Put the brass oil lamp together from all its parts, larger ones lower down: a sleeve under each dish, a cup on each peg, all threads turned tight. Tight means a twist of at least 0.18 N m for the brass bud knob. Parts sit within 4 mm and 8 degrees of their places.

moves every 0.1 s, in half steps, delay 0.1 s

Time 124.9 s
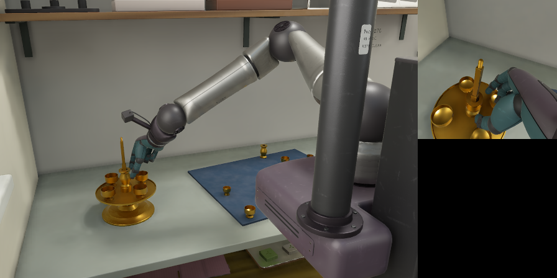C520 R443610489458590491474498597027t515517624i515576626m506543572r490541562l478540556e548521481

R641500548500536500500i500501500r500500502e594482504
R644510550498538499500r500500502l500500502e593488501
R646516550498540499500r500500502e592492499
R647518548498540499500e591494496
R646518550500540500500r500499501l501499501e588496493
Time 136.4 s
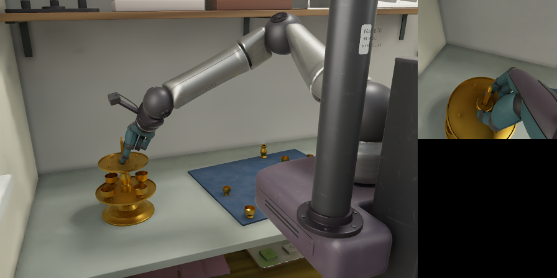C520 R436600487457590492482501598014t515526624i515566626m507545563r490543556l478542551e544516479

R502510501
R502512501500496500500
R503512499
R503512499
R503512499
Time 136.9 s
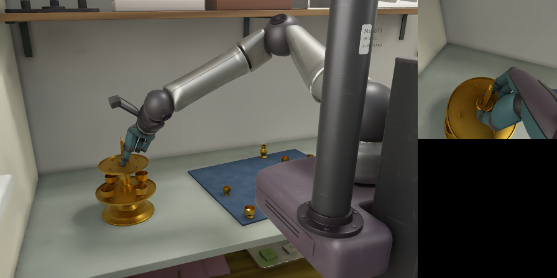C520 R436602487457590491481500598014t515526624i515566626m507545563r490543556l478542551e544517479

R503512499
R503512499
R503512499
hold
hold
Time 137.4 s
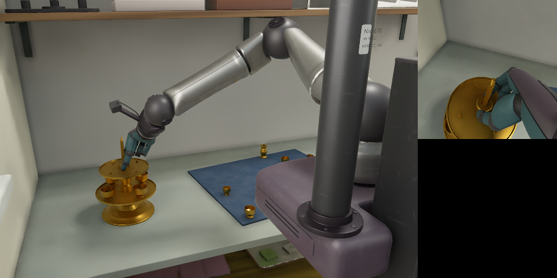C520 R436605487457590491480501598014t515526624i515566626m507545563r490543556l478542551e543519480

R504502500
R503502499500498500500
hold
hold
R503502499500500500500
R503504499t502523492i504477492
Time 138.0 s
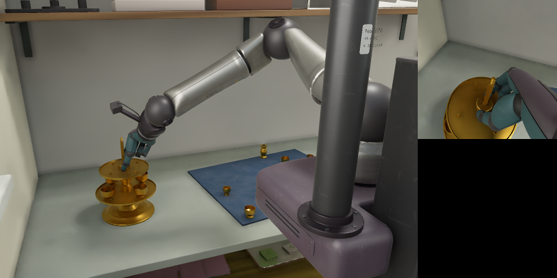C520 R436605487457590491480500598014t515526624i515566625m507545563r490543556l478542551e543519480

R503502499t500508498i501492498
Rt500499500i500501500
Rt500497500i500503500
R503500499t500496500i500505500
Rt500492500i500510500m500499505r500500503l500499504
R507494499i500510500m500499506r500499504l500499503
R523476501t499493500i500509500m499500506r500498507l501498506
R547456507500502500500t499497500i500505500m499500506r500499504l500500503
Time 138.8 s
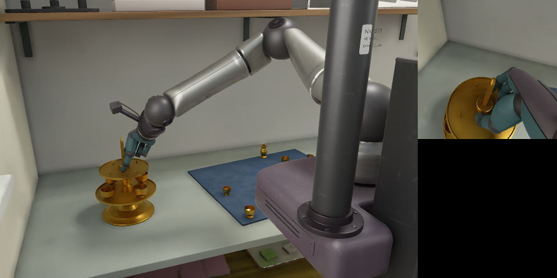C520 R436605487457590491480500598024t515520624i515573625m507544565r490543557l478541553e543519480

R582452512501508498500t500501500i500499500m500500505r500501503l500500503e569452497
R611462515502516496500t500501500i500499500m500499504r500500502l500500502e584454497
R634486517501522494500i500498500
R645504517501528494500r500500502
R651516518501530492500r500500502l501500501
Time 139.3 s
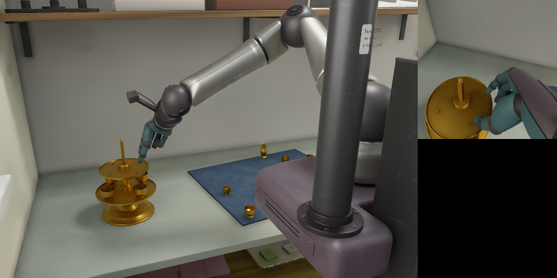C520 R450599489458591494486500599029t515516624i515578625m506543574r490541564l478540558e555512479

R654522517501532492500e583476490
R654524517500532491500r500499501e584480488
R656524518499532493500l500499501e584484486
R653524519499532493500e583484484
R655524519499532493500e583484479
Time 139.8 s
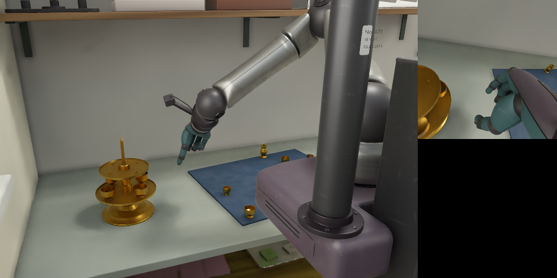C520 R479603493462593502507500600029t515516624i515577625m506543574r490541566l479540559e571507477

R653524519500532491500e579486478
R653524519498534490500l501500500e579486473
R653524519498534490500e578488471
R653524519497534492500e578488466
R653524519497532492500e579488464
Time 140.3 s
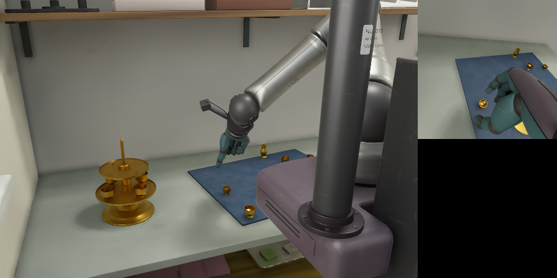C520 R506607497468594509526500597029t515516624i515577625m506543574r490540566l479539560e587504473

R653526519497532492500e575490463
R653526519497532492500e574492460
R651524518497532492500e570492459
R653524519497532492500e567492455
R651524518496532494500e564494454
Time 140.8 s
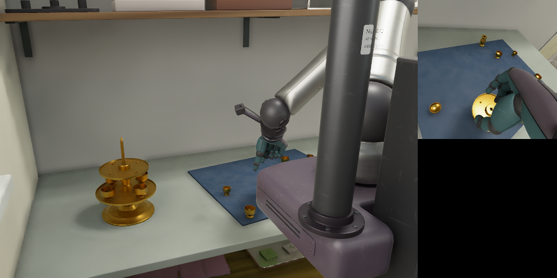C520 R538613502475596513548500588029t515516624i515577625m506543574r490540566l479539560e602502465

R653524519496534494500e559496454
R652524520494534493500e554496456
R652524520494534493500e549498458
R652524520494532493500e546500459
R651526518494532493500e543504462
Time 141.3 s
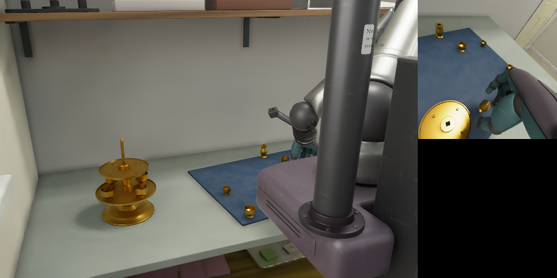C520 R568618506482597515566501575029t515516624i515577625m506543574r490540566l479539560e614501457

R647530518496530494500e540510469
R623540514496526494500e535524485
R594548510497520497500
R557540505497514497500
hold
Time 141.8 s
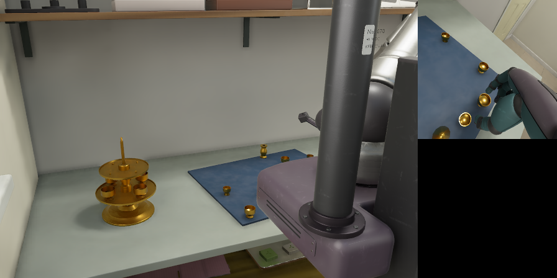C520 R594625510488598514579500562029t515516624i515577625m506543574r490540566l479539560e621504452

hold
hold
hold
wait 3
R496500498
hold
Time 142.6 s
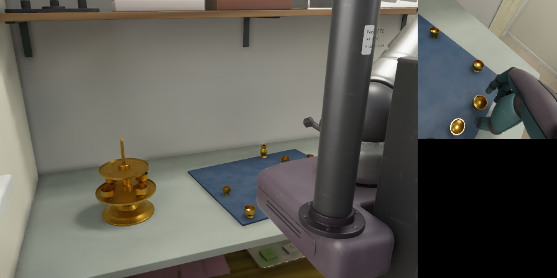C520 R598628510490599514581500559029t515516624i515577625m506543574r490540566l479539560e622506452

hold
hold
R507518503
R514536508t500505500i500495500
R516550509
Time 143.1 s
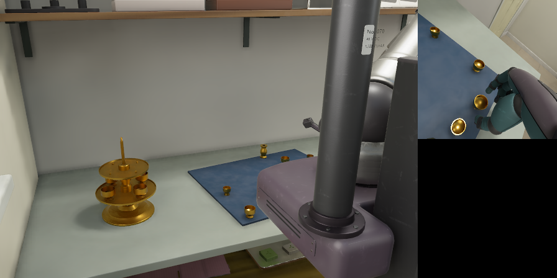C520 R598629511490599514581500559029t515516624i515577625m506543574r490540566l479539560e622507453

R512550507i500495500
R507536503t500504500i500495500
Rt500504500i500495500
Rt500504500i500495500
Rt500504500i500494500
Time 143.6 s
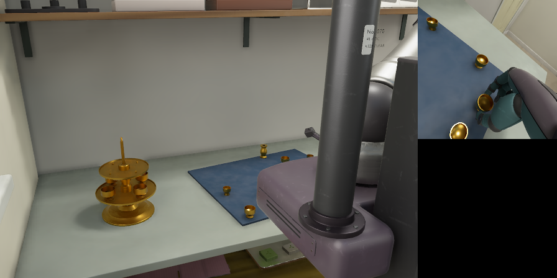C520 R600637512490599514581500559018t515523624i515570626m506543574r490540566l479539560e624514456

Rt500501500i500498500
Rt500505499i500494499m500500499r500500499l500500499
Rt500510497i501491497m500500497r500500497l500500497
Rt501512497i502489497l501500497
Rm500500497r500500497
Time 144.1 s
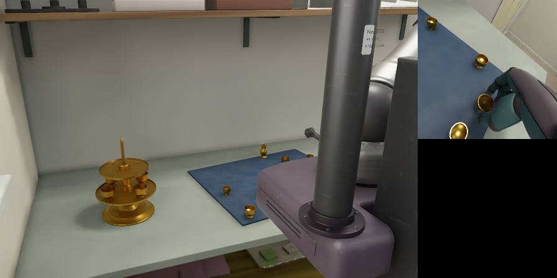C520 R600637512490599514581500559016t515524624i515567625m506543572r490540564l479539558e624514456

Rt501512498i502488497m500500497r500500497l501501497
Ri501488497m500500497
Rm500500497r500500497
R499494497m500500497r500501497l500500498
R496468498e499476487
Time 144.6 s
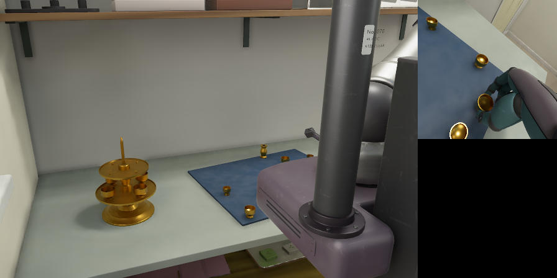C520 R600637512490599514581500559015t515525624i515567625m506543567r490540560l479540554e624514456

R489438500502498501500t501512497m500500497r500501497l500500498e492450477
R463418504502496501500e476432479
R432414505500490500500e460432491
R398428510500486500500m500501498r500501499l500501499e446448514
R374444515500484500500e438466532
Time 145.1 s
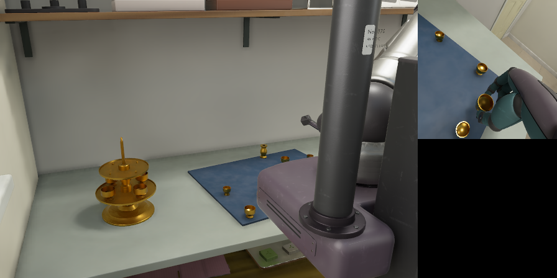C520 R594625513489598514579500561015t515525624i515567625m506543564r490541557l479540552e621506453

R359456517500482500500e435482544
R353464517500482500500e431490549
R351464516500482500500e429494548
R351464516500482500500e425498546
R351466516500482500500e425500546
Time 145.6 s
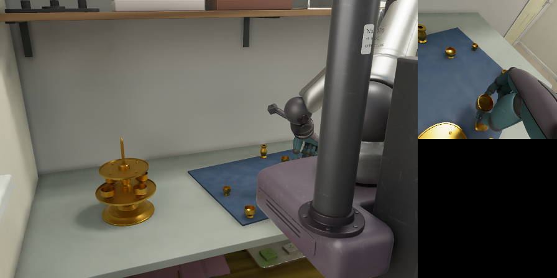C520 R567617517488598513572500570016t515525624i515567625m506544563r490542557l478541551e609501461

R353466517500482500500e423502543
R352466519500482500500e421506542
R352466519499482502500e420508539
R350464518499480502500e419510537
R351466516500480500500e419512535
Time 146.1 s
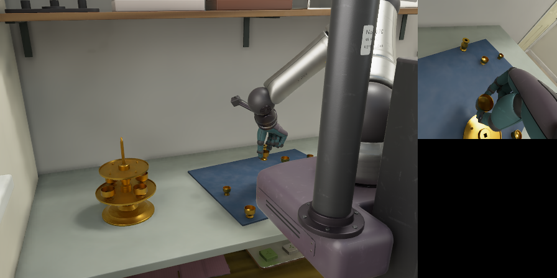C520 R539611521487599511563500578015t515525624i515567625m506544563r490542557l478541551e594502469

R353466517500480500500
R353466517502482501500
R353466517502482501500
R353466517502482501500
R353464517500482500500e410526522
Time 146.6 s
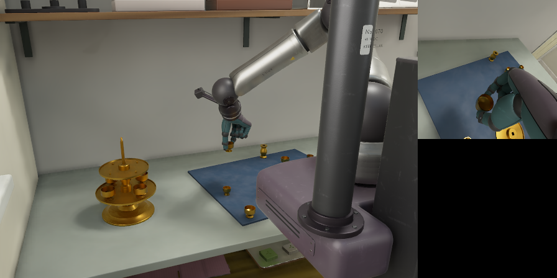C520 R510605524485599509553500585015t515525624i515567625m506544563r490542557l478541551e578504475

R353464517500482500500
R353466517499482502500
R355466518501482503500
R353466517501482503500
R355464518502482501500
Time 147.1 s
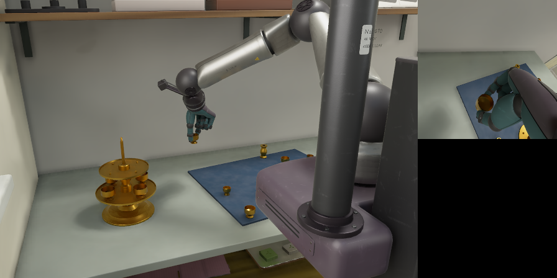C520 R485599528485599507543500590015t515525624i515567625m506544563r490542557l478541551e560509478

R354466515500482500500
R354466511500480500500
R356470494502480501500
R358474475502478501500
R369484445502478501500
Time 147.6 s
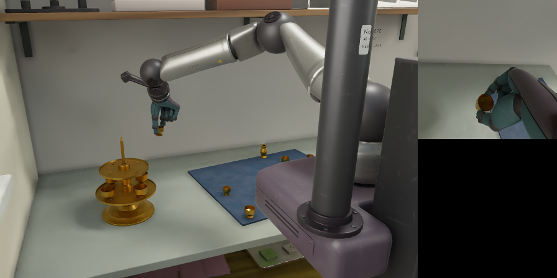C520 R456593530484599505532500595015t515525624i515567625m506544563r490542557l478541551e540515477

R382490420501476503500e422524475
R404502395501478503500
R423508377501478503500
R441516365500480500500
R450522363500482500500
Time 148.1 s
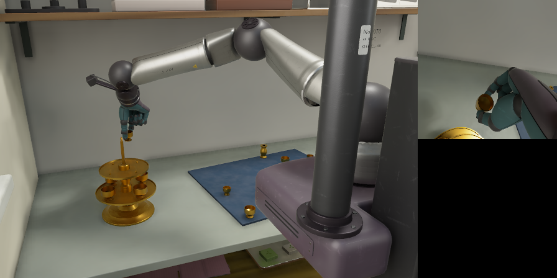C520 R432592513483598503516500599015t515525624i515567625m506544563r490542557l478541551e526519472

R463536384500486500500
R475546413500488500500
R486540446
hold
hold
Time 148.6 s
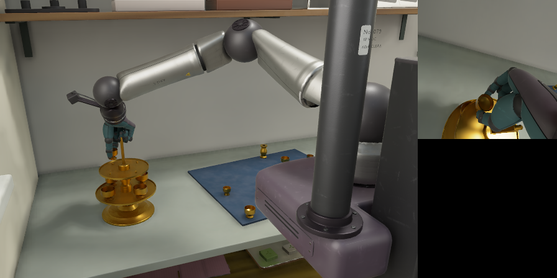C520 R426599495483599502507500600015t515525624i515567625m506544563r490542557l478541551e520519469

hold
hold
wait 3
R506498501
hold
hold
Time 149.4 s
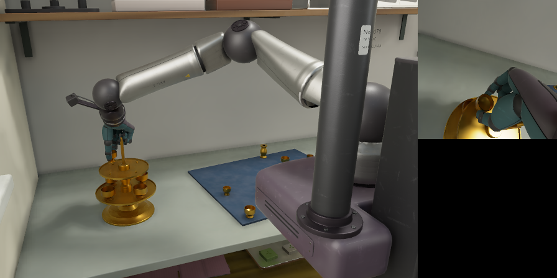C520 R425600494483599501507500600015t515525624i515567625m506544563r490542557l478541551e519520469

R505496498
hold
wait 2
R503506499
R501514498
R501520498
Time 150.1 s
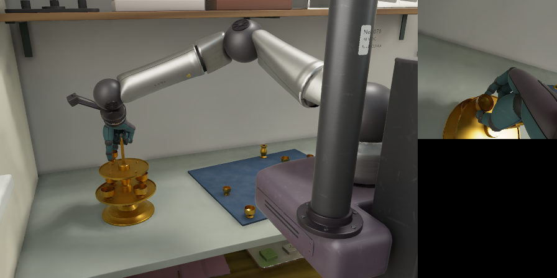C520 R426600494483599501507500600015t515525624i515567625m506544563r490542557l478541551e519520469

R501520498
hold
hold
hold
hold
hold
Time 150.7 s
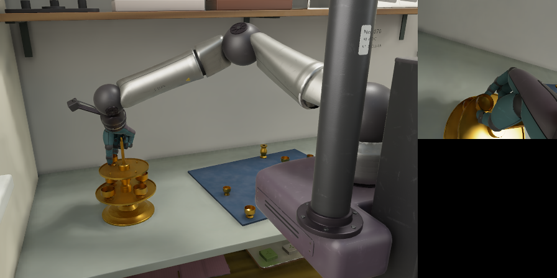C520 R426603494483598501507500600015t515525624i515567625m506544563r490542557l478541551e519521469

Rt500509498i501491498m500501500r500501499l500501500
R503498499t500503499i500497499m500501500
R503496499t500499500i500501500m500499500r500499500l500499500
Rt500497500i500503500m500499500r500499500l500499500
Rt500495500i500505500
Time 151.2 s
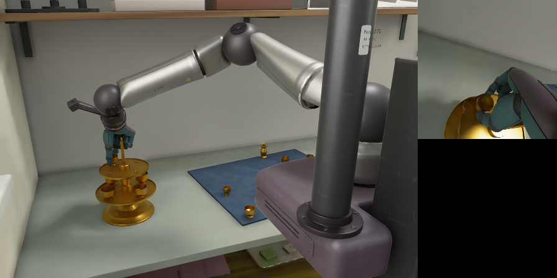C520 R426603494483599501507500600017t515524624i515568625m506545563r490543556l478542551e519521469

R503490499t500493500i500508500m500499505r500499504l500500503
R504470500t500495500i500506500m500499508l501499503
R507448505t500498500m500500509r500499508l501499506
R516444522499502497500m500500506
R531456544499504493500t500499500i500501500m500501504l500500504
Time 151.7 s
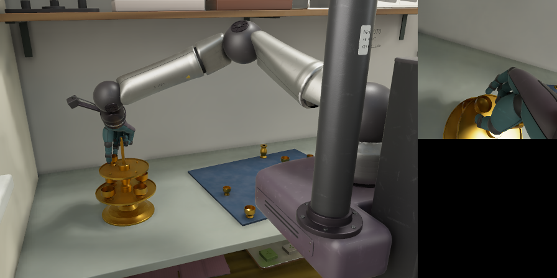C520 R426600494483599501507500600027t515517624i515576625m506543570r490541561l478540555e519520469

R553478573498506488500r500500502
R576500592499508487500
R596512601498510484500l501500501e552508531
R608518597498510484500e557508534
R619522587498510484500e564504532
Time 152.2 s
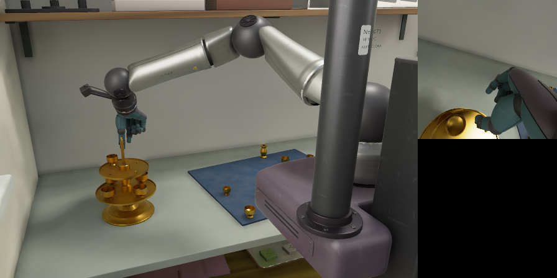C520 R436596507490599501511500599029t515517624i515577625m506544574r490540565l478540559e526517472

R628524577498508484500e570498530
R634524567498508484500
R639526561498508484500
R641526557498510484500
R640526554496510483500
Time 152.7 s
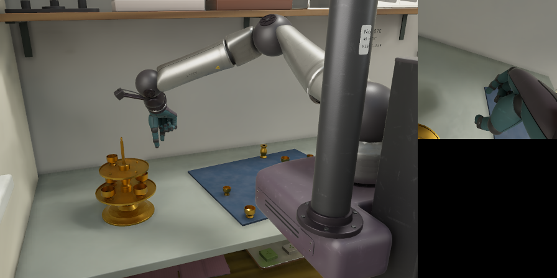C520 R460601523500600500516500599029t515517624i515577625m506544574r490540566l479539559e539517478

R640526554496510483500
R641526552496510483500
R643526553496510485500e571502513
R643528553496510485500e571506511
R643528553496508485500e568508510
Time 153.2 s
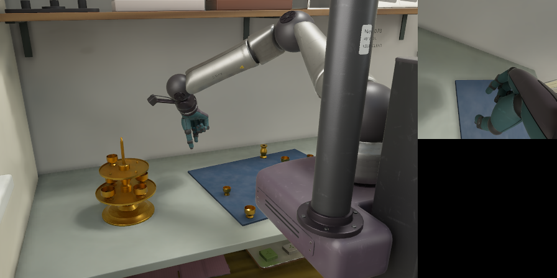C520 R487606533511599498523500597029t515517624i515577625m506544574r490540566l479539559e553515480

R641528552496508485500e562508507
R641528552496508483500e559510506
R641526552496510483500
R641528552496510483500
R640526554496510485500
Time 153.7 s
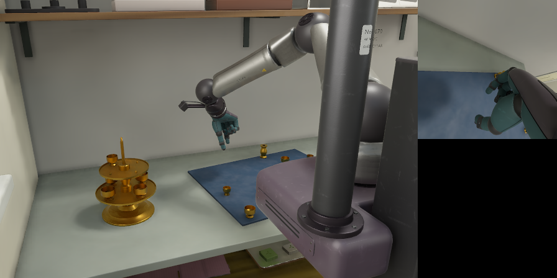C520 R511611543520598494528500596029t515517624i515577625m506544574r490540566l479539559e565516482

R640526554496510485500
R641528552496508485500
R641528552494508484500
R641528552494508484500
R640528554496510485500
